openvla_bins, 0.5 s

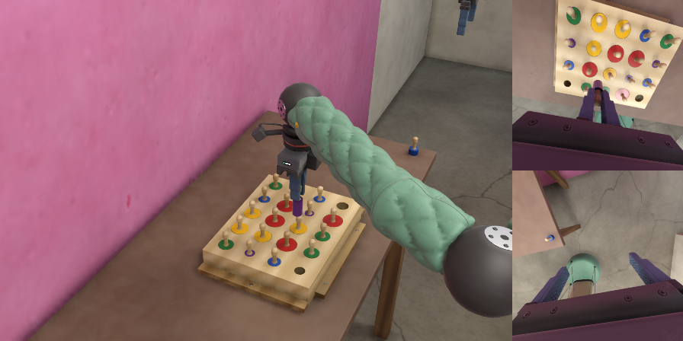R 593 -416 1682, 1 82 57, 47 -51 72, 110. L 88 45 1261, 1 82 57, 47 -51 72, 13. Camera 942, -1 -82 -57

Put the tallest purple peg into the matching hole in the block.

128 128 128 128 128 128 255 128 198 89 128 128 128 0
